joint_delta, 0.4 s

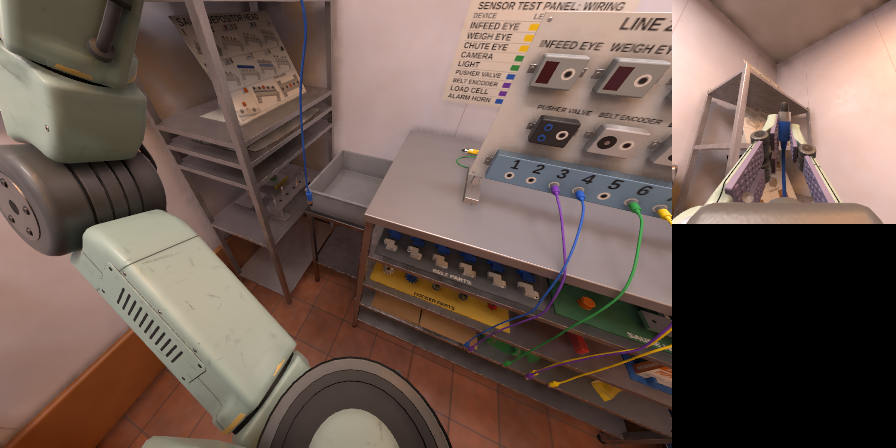R joints -66 115 25 97 -24 -65 -45, 626 157 1626, 73 29 62, 36 -93 0, 13. Torso joints 582. Base. Head 10 45. Camera 236 14 1314, 70 12 -71, 17 -99 0

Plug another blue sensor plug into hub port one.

R500500500500500500500487 B500500500 E500500
